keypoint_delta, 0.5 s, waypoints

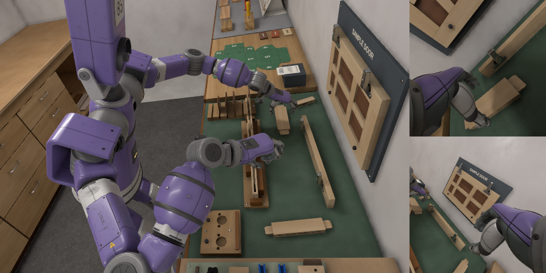R 63 582 514, 32 93 18, 86 -37 35, 38, tips 15 20 124, 24 73 126, 6 73 125, -10 40 66. L 210 845 1031, 2 98 20, -100 0 9, 79, tips 15 0 125, 24 -94 125, 6 -94 125, -10 -40 66. Base. Camera 908, -13 67 73, 98 19 0

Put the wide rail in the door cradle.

R500500500504498501496501498t500500500m500500500r500500500 L500509500506500500495500500t500496500i500505500m500505500r500500499 B500500500
